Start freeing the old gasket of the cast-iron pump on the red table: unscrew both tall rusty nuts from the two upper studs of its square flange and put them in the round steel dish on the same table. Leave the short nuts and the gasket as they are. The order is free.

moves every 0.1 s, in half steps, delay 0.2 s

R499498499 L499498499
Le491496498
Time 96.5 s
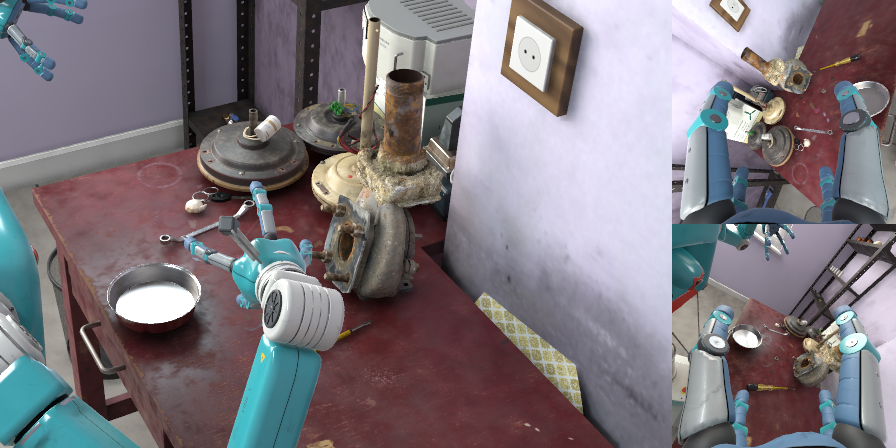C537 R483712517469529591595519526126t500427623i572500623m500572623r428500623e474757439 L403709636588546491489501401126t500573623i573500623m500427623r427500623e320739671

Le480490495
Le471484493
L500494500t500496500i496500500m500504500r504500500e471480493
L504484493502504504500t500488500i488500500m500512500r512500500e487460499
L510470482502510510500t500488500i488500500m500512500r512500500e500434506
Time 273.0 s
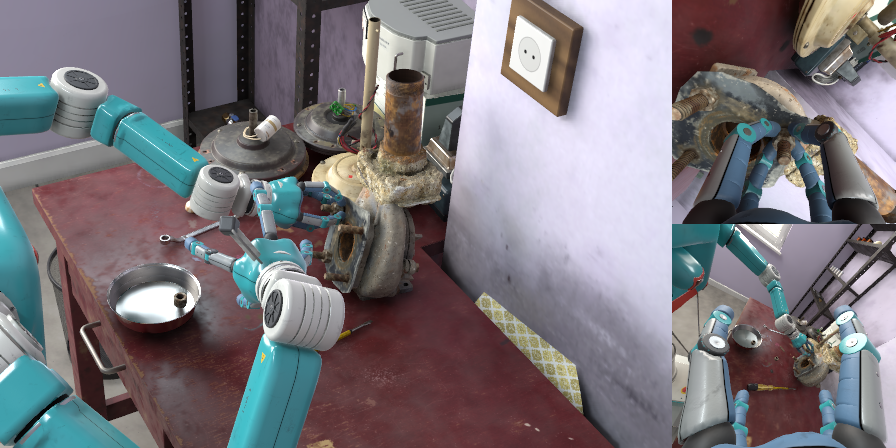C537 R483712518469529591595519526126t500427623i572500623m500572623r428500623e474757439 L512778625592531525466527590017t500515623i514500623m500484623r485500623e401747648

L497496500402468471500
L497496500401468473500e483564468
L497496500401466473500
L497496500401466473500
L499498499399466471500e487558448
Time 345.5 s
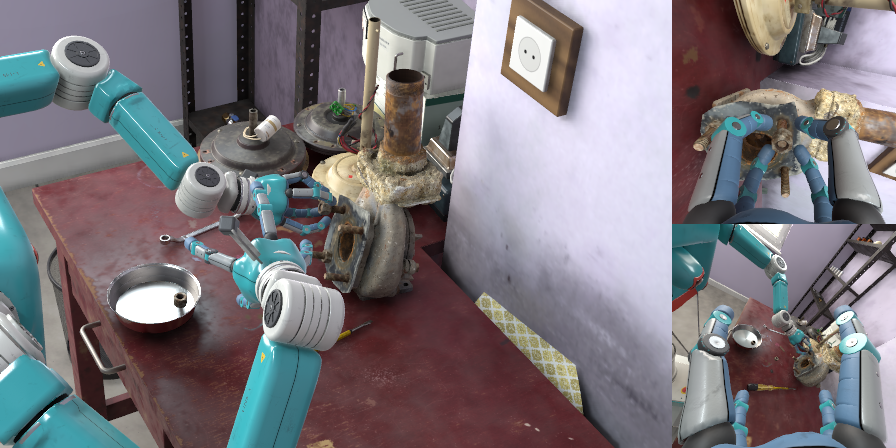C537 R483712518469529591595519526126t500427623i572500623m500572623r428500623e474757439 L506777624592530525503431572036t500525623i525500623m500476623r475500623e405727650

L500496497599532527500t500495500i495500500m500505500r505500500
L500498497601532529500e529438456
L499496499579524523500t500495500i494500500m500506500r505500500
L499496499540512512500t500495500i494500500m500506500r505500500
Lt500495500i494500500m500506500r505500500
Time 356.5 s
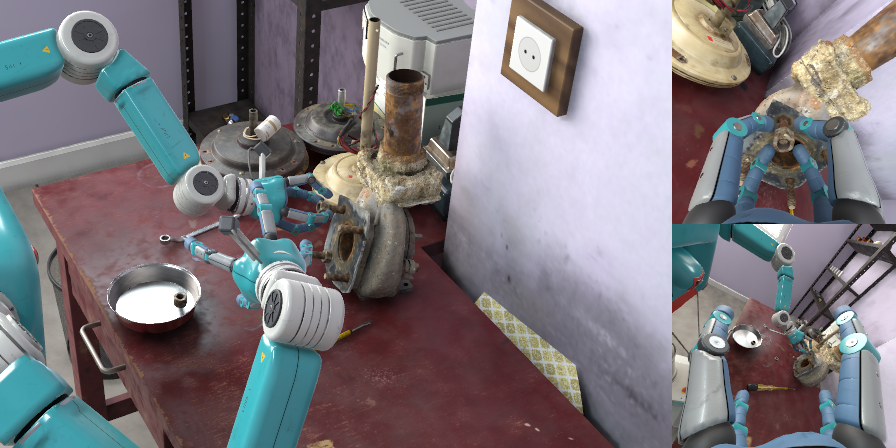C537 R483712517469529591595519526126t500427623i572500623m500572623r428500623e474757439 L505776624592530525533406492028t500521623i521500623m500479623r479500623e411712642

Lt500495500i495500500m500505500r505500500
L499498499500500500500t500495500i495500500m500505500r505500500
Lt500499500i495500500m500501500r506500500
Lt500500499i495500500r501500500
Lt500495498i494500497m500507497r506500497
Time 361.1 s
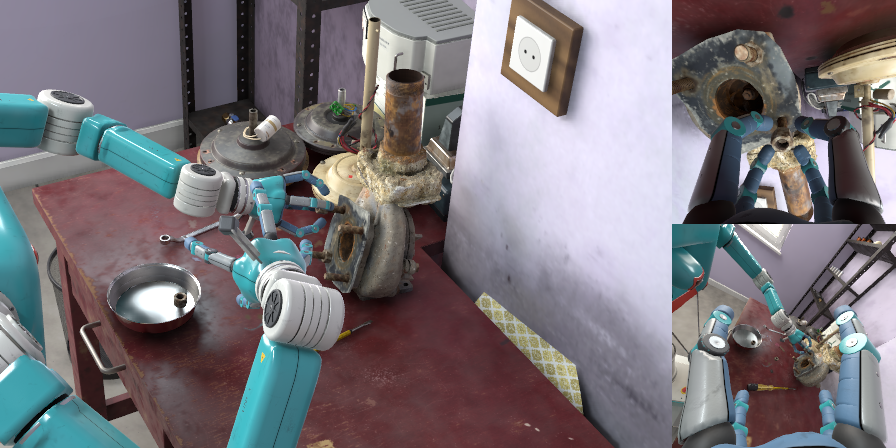C537 R483712518469529591595519526126t500427623i572500623m500572623r428500623e474757439 L505776624592530525465532588036t500524623i525500623m500476623r475500623e397748651

L499496499599532527500
L499498499599532527500e526428492
L500496497601532529500
L500496497601532529500
L497498497599532527500
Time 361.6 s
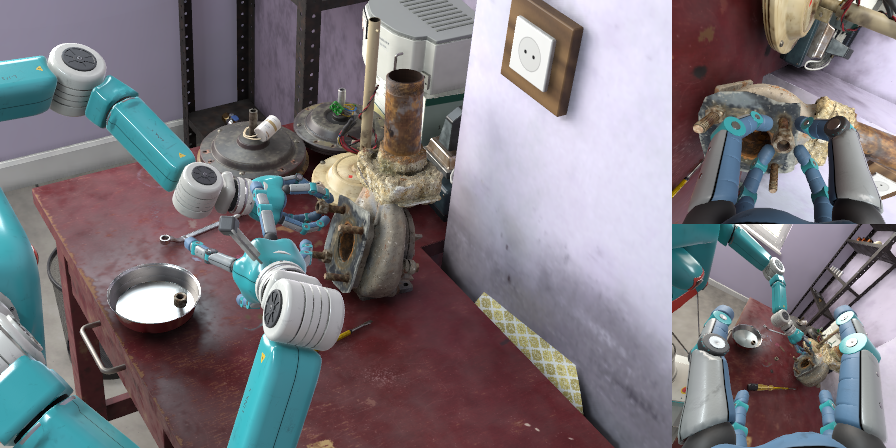C537 R483712518469529591595519526126t500427623i572500623m500572623r428500623e474757439 L505776624592530525495446584036t500525623i525500623m500476623r475500623e404728650

L499498499602532527500t500498501i498500501m500504500r503500500e529432464
L499498499601532529500t500496501i496500501m500505500r505500500
L500496497595530526500t500496500m500505500
L499498499562520518500t500494500i494500500m500505500r505500500
L497498500522506506500t500494500i494500500m500505500r505500500
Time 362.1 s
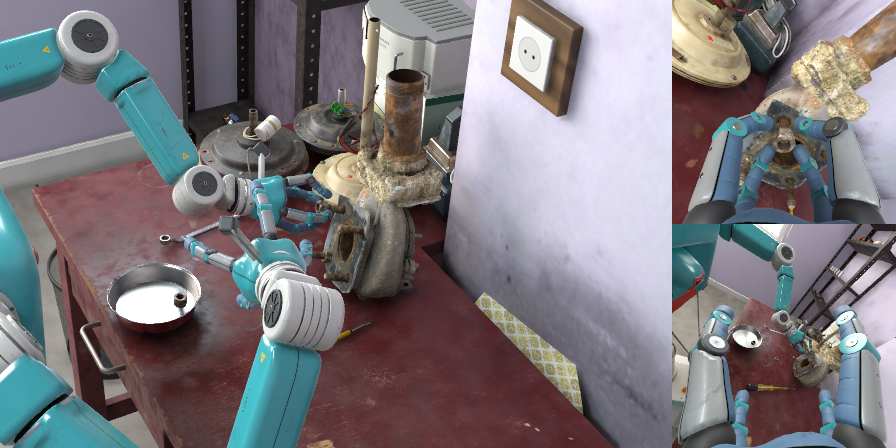C537 R483712517469529591595519526126t500427623i572500623m500572623r428500623e474757439 L505776624592530525531405501030t500522623i523500624m500479623r478500623e411711641

Lt500495500i494500500m500506500r505500500
Lt500494500i494500500m500506500r505500500
L499498499494498500500t500496500m500504500r500500499
L499498499461488489500t500496497i492500496m500507496r507500496
L499498499422474479500t500492495i486500492m500513492r514500493
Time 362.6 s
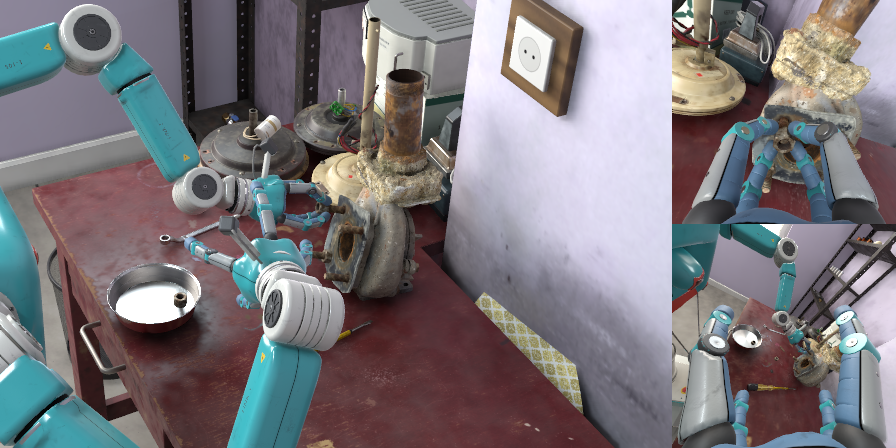C537 R483712517469529591595519526126t500427623i572500623m500572623r428500623e474757439 L505776624592531525535408483018t500515624i517500625m500484625r482500624e412709640

L499498499402468474500t500490493i483500490m500516490r516500492
L499498499399468471500t500489494i483500490m500516491r516500492e475560534
L497498500399468471500
L496496499401468473500
L497496500399468471500
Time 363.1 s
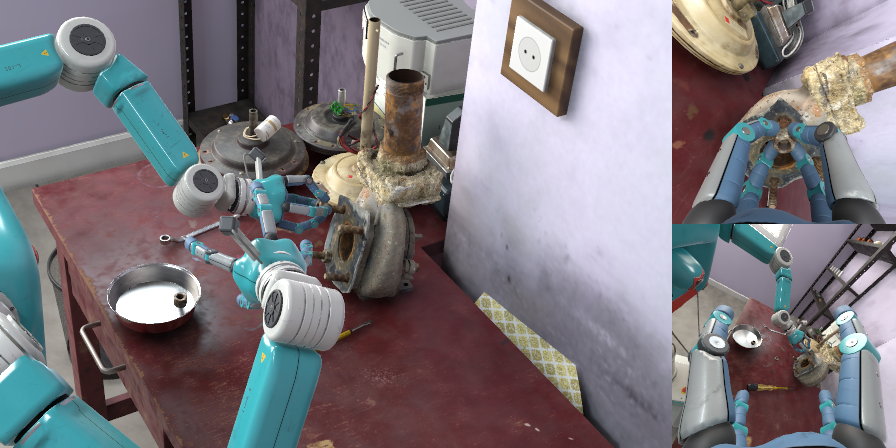C537 R483712518469529591595519526126t500427623i572500623m500572623r428500623e474757439 L505776624592531525506426567016t500514623i516500623m500486623r484500623e406725649

L497498500399468471500
L496498499399468471500e476570503
L497496497399466471500
L499496499401466473500
L499496499401468473500
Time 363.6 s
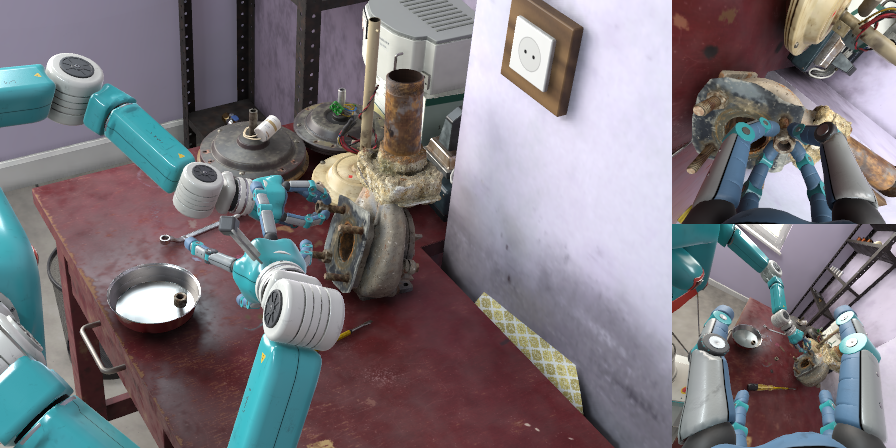C537 R483712518469529591595519526126t500427623i572500623m500572623r428500623e474757439 L505776624592531525469515594016t500514623i516500623m500485623r484500623e399744652

L497496497401468470500t500491496i486500493m500514493r513500494e478570480
L497496497401468470500t500493497i488500494m500512494r511500495
L499496499399468471500
L499496499401468473500
L499496499401468473500t500492496i487500494r512500495e486562450
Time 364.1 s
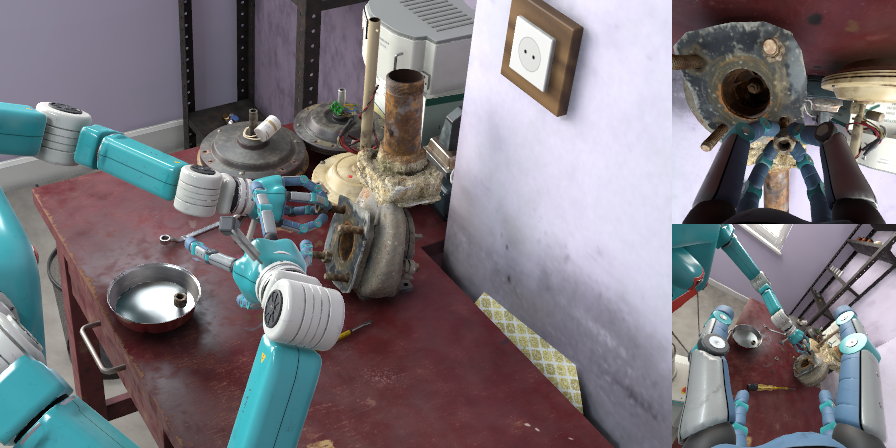C537 R483712518469529591595519526126t500427623i572500623m500572623r428500623e474757439 L505776623592531525462585536016t500514623i516500623m500485623r484500623e393764644

L499496499401466473500
L499496499399466471500
L499496499399466471500e492550428
L499496499402466471500
L499496499402466471500t500494497i489500495m500510495r510500496
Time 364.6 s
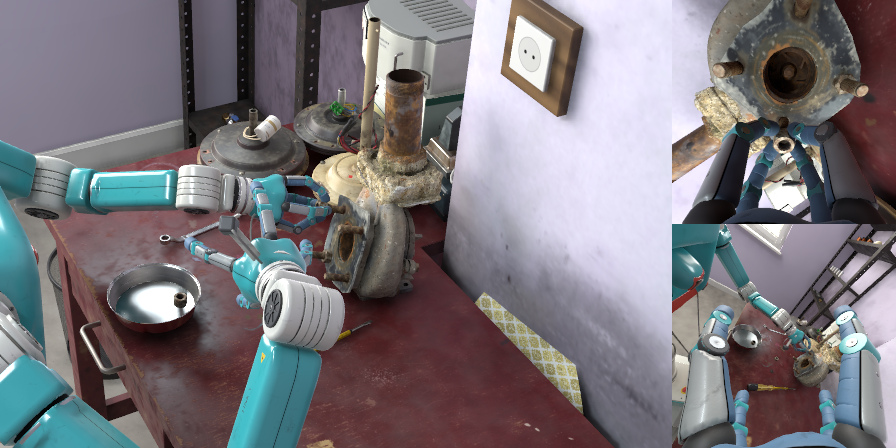C537 R483712517469529591595519526126t500427623i572500623m500572623r428500623e474757439 L505775623592531525493574433016t500514623i516500623m500485623r484500623e390780627

L499496499399466471500t500498499i496500499m500504499r504500499e500528414
L499496499409470475500t500501500i501500500m500499500r499500500
L499498499477492493500t500502500i502500500m500498500r498500500
L497498500557518514500t500503500i503500500m500497500r497500500
L497498500595532526500t500504500i504500500m500497500r496500500e493480588
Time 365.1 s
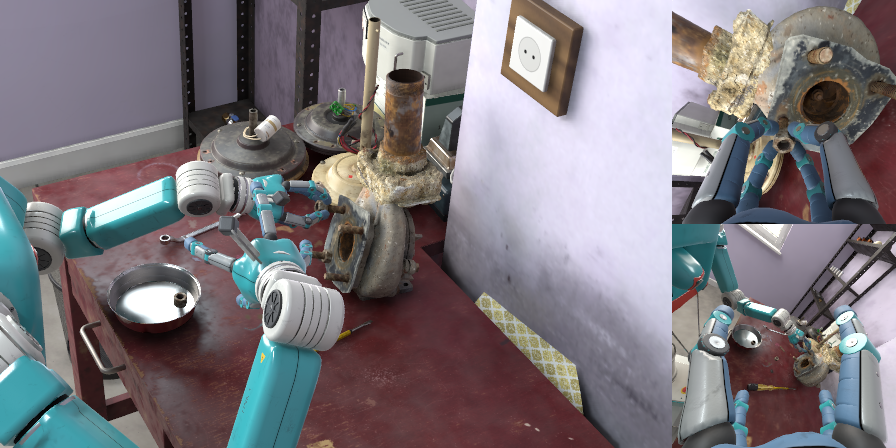C537 R483712517469529591595519526126t500427623i572500623m500572623r428500623e474757439 L505775623592531525523510403020t500516623i518500624m500483624r482500623e390786609

L497496500601534529500t500507500i507500500m500493500r494500500
L497496500599534527500t500506500
L500496500599534527500i504500500e506452580
L500496500599534527500t500502500
L499498501601532529500
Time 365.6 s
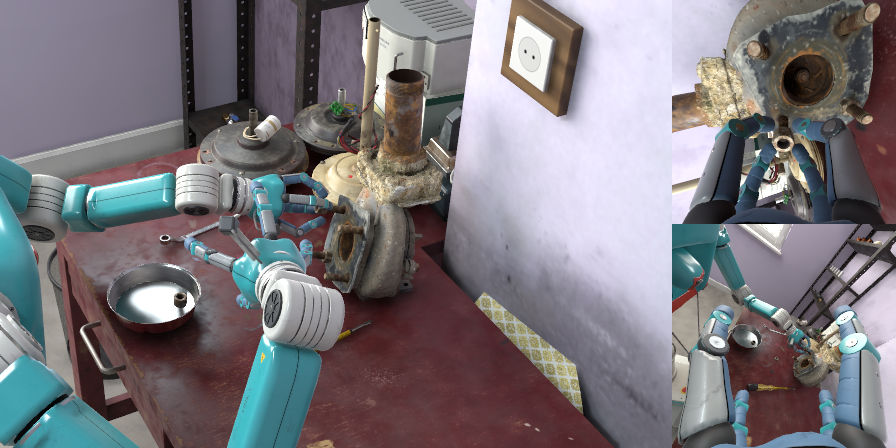C537 R483712517469529591595519526126t500427623i572500623m500572623r428500623e474757439 L505775623592531525485586451034t500524623i525500624m500476623r476500623e390777632

L497496500601532529500e513434560
L499496499599534527500
L500496500599534527500
L499498499599532527500e520426534
L499496499601532529500
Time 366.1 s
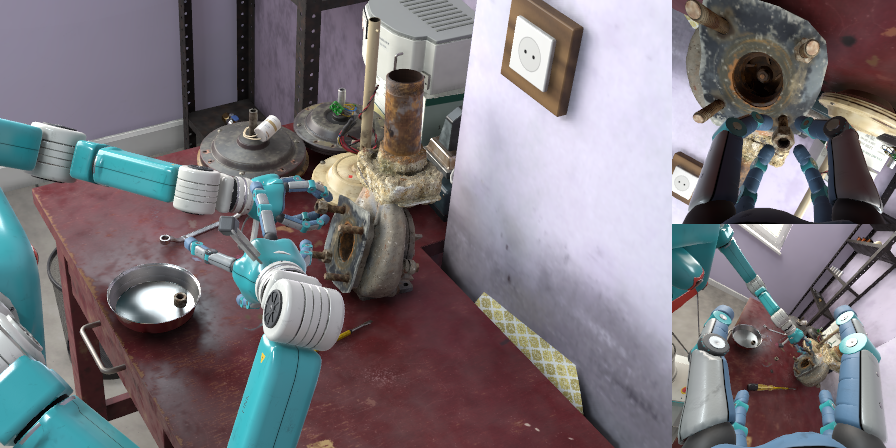C537 R483712518469529591595519526126t500427623i572500623m500572623r428500623e474757439 L505776624592530525462584539036t500524623i525500624m500476624r476500623e394760647

L500496500601532529500
L499498499598532529500
L499496499598532529500e523426507
L499496499599532527500
L499496499601532529500
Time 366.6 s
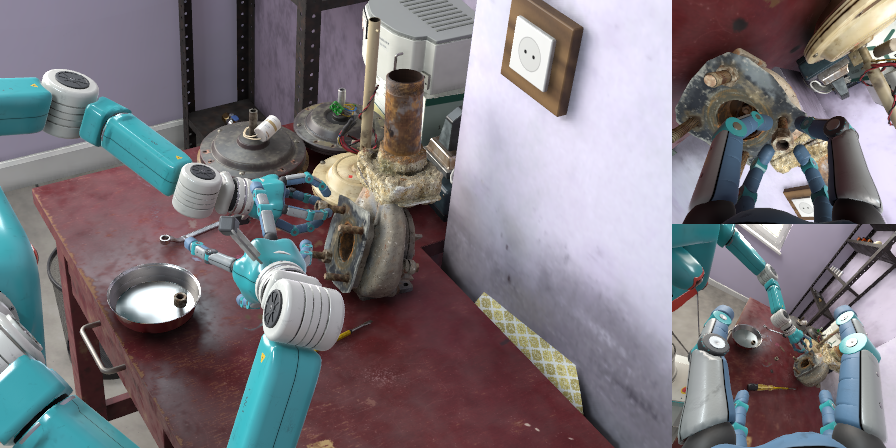C537 R483712518469529591595519526126t500427623i572500623m500572623r428500623e474757439 L505776624592531525476493597036t500524623i525500624m500476624r476500623e400740652

L500498497601532529500e526428486
L500496497601534529500
L498498496601532529500
L497498497601532529500t500497500i495500500m500504500r504500500e527432467
L499498499599532527500t500495500i494500500m500506500r505500500
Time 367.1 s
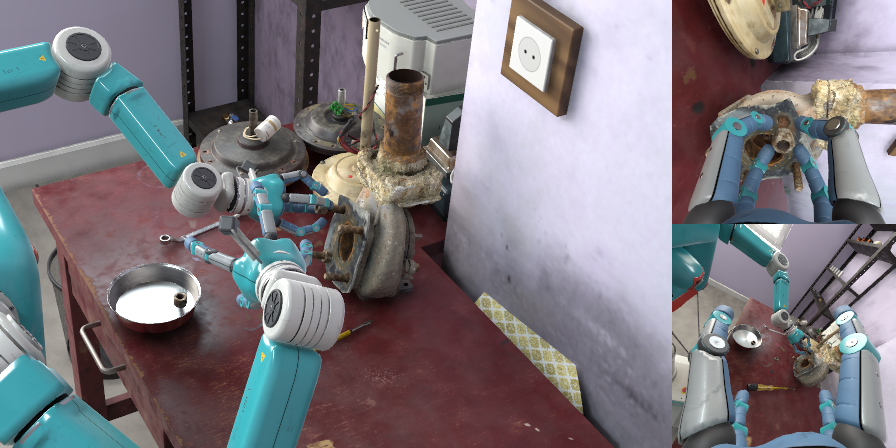C537 R483712518469529591595519526126t500427623i572500623m500572623r428500623e474757439 L505776624592531525511419557036t500524623i525500624m500476624r476500623e407721648

L500496497595530526500i494500500m500506500r505500500
L499496499560518517500t500495500i493500499m500506499r506500499
L497496500522506506500t500495500i493500499m500506499r506500499
Lt500495500i494500500m500501500r505500500
Lt500497500i495500500r504500500
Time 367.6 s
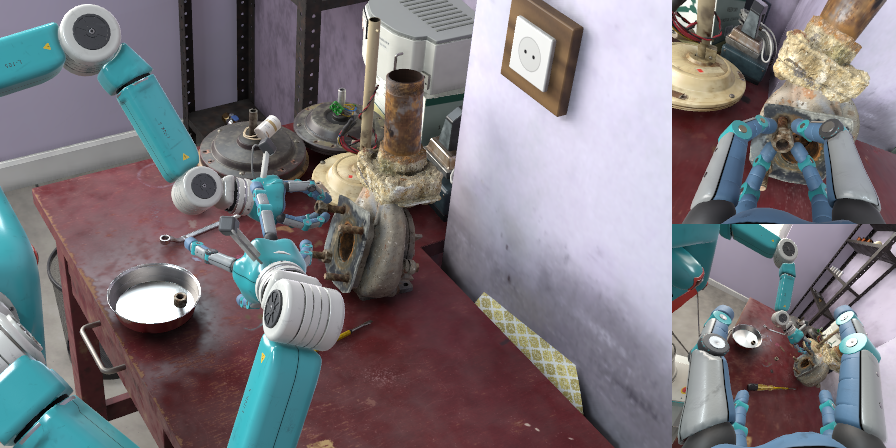C537 R483712517469529591595519526126t500427623i572500623m500572623r428500623e474757439 L504776624592530525535408482022t500517623i517500623m500482623r483500623e412709640

L499498499494498500500t500497499i496500498m500505498r503500499
L500498500461488489500t500493496i489500494m500513494r509500495
L500498500421476477500t500490494i485500491m500517491r513500492e479542535
L499498499402470474500t500492496i487500493m500514494r511500495
L499498499401468473500t500492496i487500493m500513494r511500494
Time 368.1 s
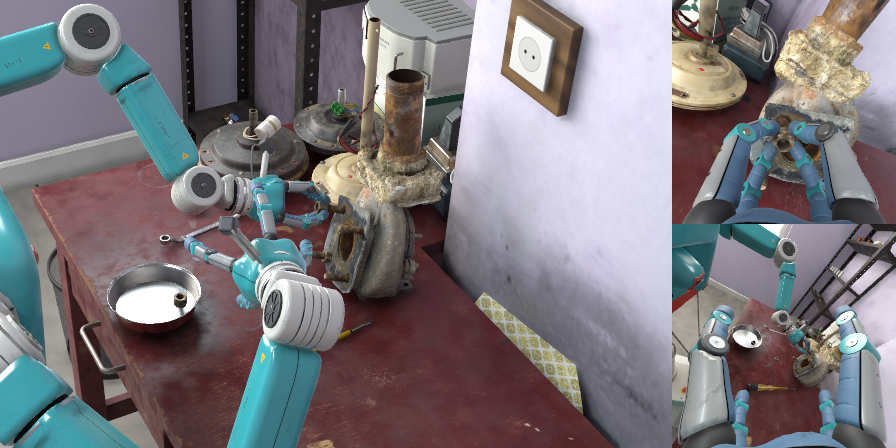C537 R483712518469529591595519526126t500427623i572500623m500572623r428500623e474757439 L505776624592531525528405513018t500516623i515500623m500484623r485500622e410714644

L499496499399468471500t500491496i486500492m500514493r512500494
L499496499399468471500t500491495i485500492m500515492r513500493
L499496499399468471500t500490495i484500492m500516492r514500493e477566517
L499496499401468473500
L499496499399468471500i484500491r514500492
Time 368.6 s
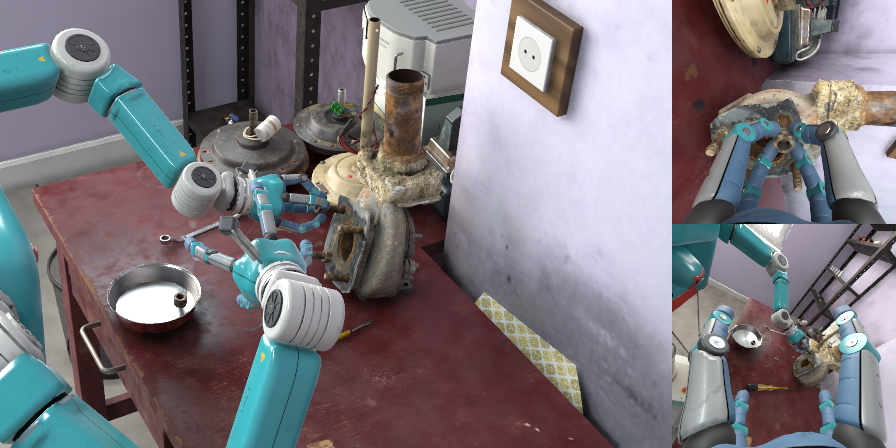C537 R483712518469529591595519526126t500427623i572500623m500572623r428500623e474757439 L505776624592531525490457590018t500515623i514500623m500484623r485500622e402732652

L499496499399466471500
L499496499401468473500e478568491
L499496499401468473500
L499496499399466471500
L499496499402468471500
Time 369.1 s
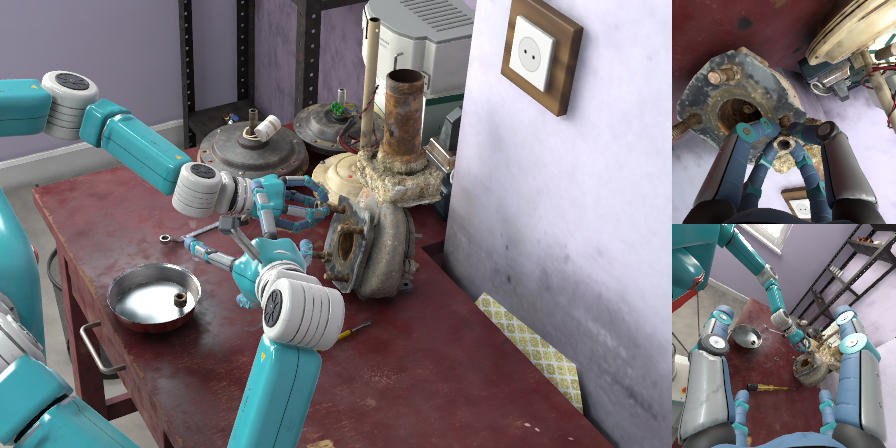C537 R483712518469529591595519526126t500427623i572500623m500572623r428500623e474757439 L505776623592531525462552576018t500515623i515500623m500484623r485500622e396752650

L499496499402468471500e481568464
L499496499399466471500
L499496499399466471500
L499496499401468473500e487560443
L499496499401468473500
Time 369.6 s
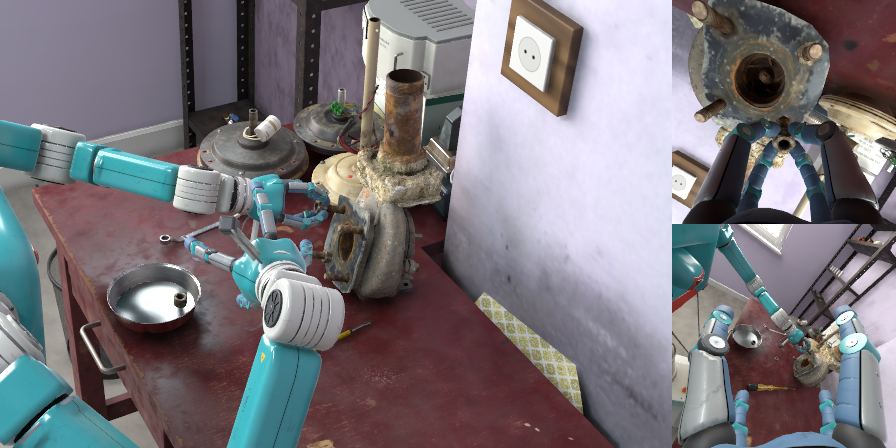C537 R483712518469529591595519526126t500427623i572500623m500572623r428500623e474757439 L505775623592531525471595487018t500515623i514500623m500484623r485500622e391772639

L499496499399466471500e492550428
L499496499402466471500
L499496499401466473500t500492496i487500493m500513494r511500494
L499496499399466471500t500497499i495500498m500505498r504500498e501528412
L499498499409470475500t500501500i501500500m500499500r499500500
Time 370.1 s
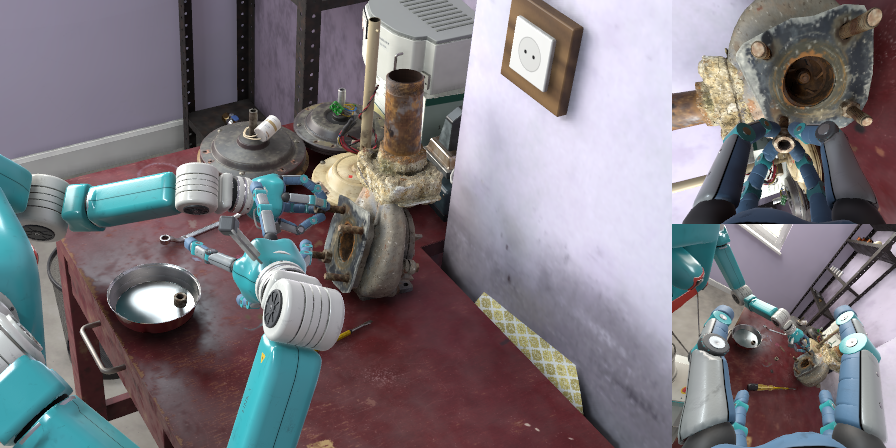C537 R483712518469529591595519526126t500427623i572500623m500572623r428500623e474757439 L505775623592531525505552415018t500515623i514500623m500484623r485500622e389784618

L499498499478492494500t500502500i502500500m500498500r498500500
L499498499556518515500t500503500i503500500m500497500r497500500
L500498500593530525500t500504500i504500500m500497500r496500500e496480588
L499496501602534527500t500506500i508500500m500494500r493500500
L497496500602534527500t500505500
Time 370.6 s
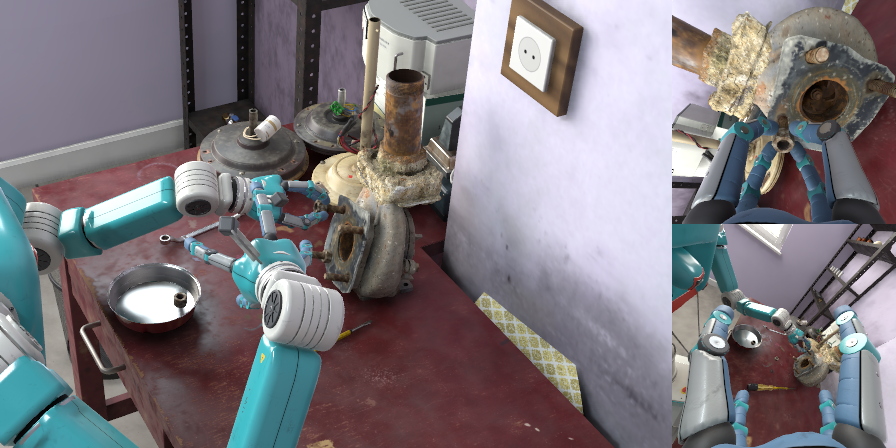C537 R483712518469529591595519526126t500427623i572500623m500572623r428500623e474757439 L505775623592531525509545411025t500519623i519500623m500481623r481500622e389784619

L499496499601534529500i504500500m500496500r496500501
L500498500601534529500t500502500e508442575
L499498501601534529500
L499496501601532529500
L499496499599532527500e517432550
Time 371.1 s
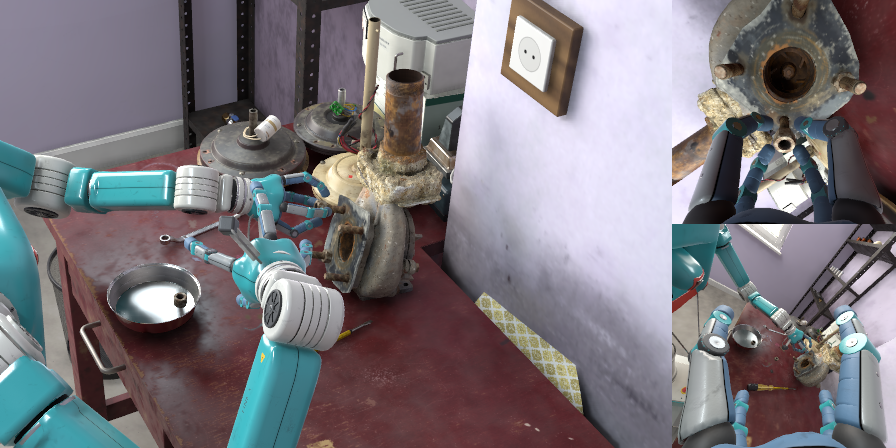C537 R483712518469529591595519526126t500427623i572500623m500572623r428500623e474757439 L505775623592531525474594480035t500524623i524500623m500476623r476500623e391771640

L499496499599534527500
L499496501598532529500
L499496499601532529500e521424527
L499496499601534529500
L499496499601534529500
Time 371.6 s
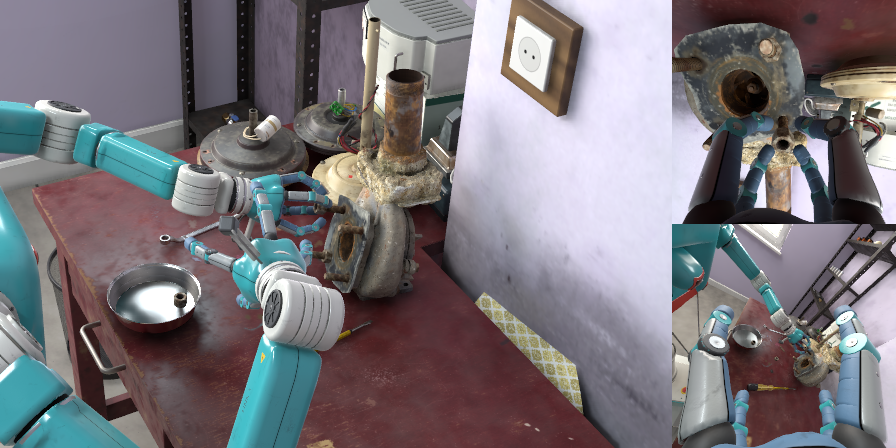C537 R483712518469529591595519526126t500427623i572500623m500572623r428500623e474757439 L504776624592531525462550578036t500525623i524500623m500476623r476500623e396752651

L500498497599532527500
L500498497599532527500e524426500
L499496499599532527500
L499496499601532529500
L497498497601532529500e526426480
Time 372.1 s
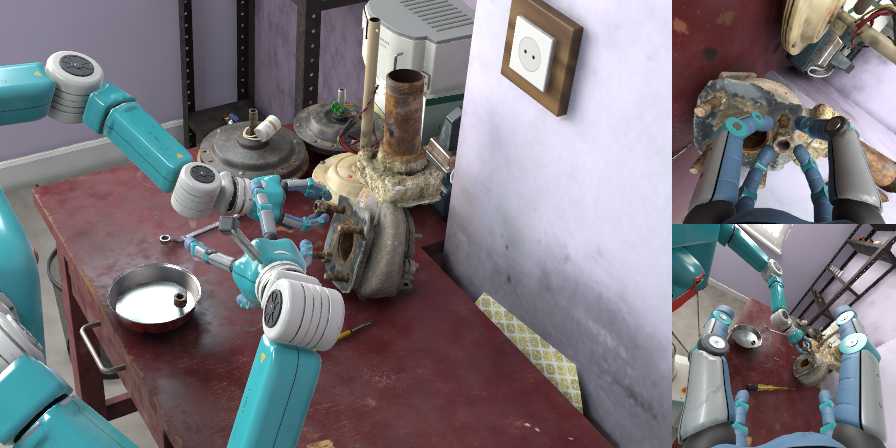C537 R483712518469529591595519526126t500427623i572500623m500572623r428500623e474757439 L505776624592530525487464592036t500525623i524500623m500476623r476500623e402732652

L498496496601532529500
L500496497601532529500t500497500i496500500m500504500r504500500
L499500499601532529500t500496500i495500500m500505500r505500500
Re501500501 L499498499595532526500t500496500i495500500m500505500r506500500e526442456
L499496499560520517500t500496500i495500500m500505500r506500500
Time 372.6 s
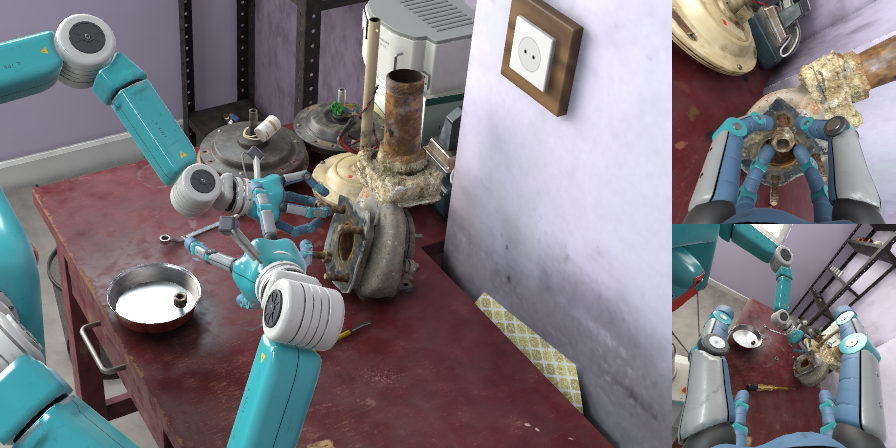C537 R483712518469529591595519526126t500427623i572500623m500572623r428500623e474757439 L504776624592531525529405510031t500522623i522500623m500478623r478500623e410714644

L499496499522506506500t500496500i495500500m500505500r506500500
Lt500496501i495500500m500505500r506500500
Lt500496501i494500500m500506500r506500500
L499496499496498499500t500499500i498500499m500502499r502500499
L500496500461488489500t500496497i492500496m500508496r508500496
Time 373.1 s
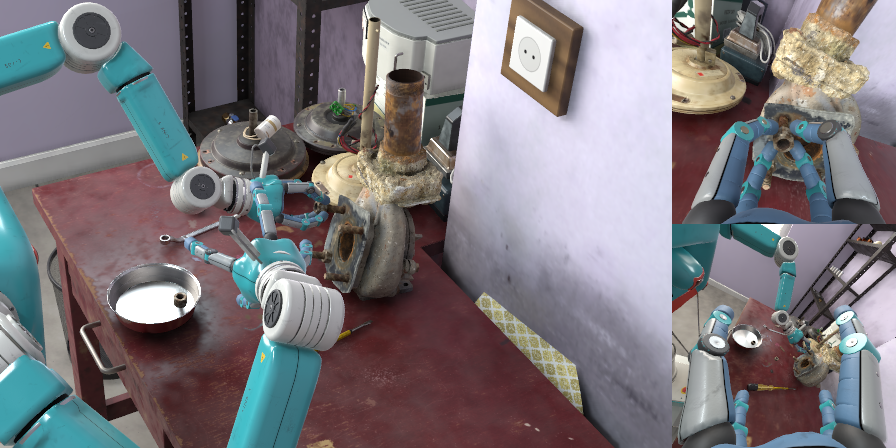C537 R483712518469529591595519526126t500427623i572500623m500572623r428500623e474757439 L504776624592531525536408482021t500517624i517500624m500483624r485500624e412709640

L500496500421474477500t500491495i486500492m500514492r514500492
L500496500402468474500t500489494i481500490m500518490r518500490
L499496499399468471500i482500490m500517491e474562535
L497496500399468471500r517500491
L497496500399468471500
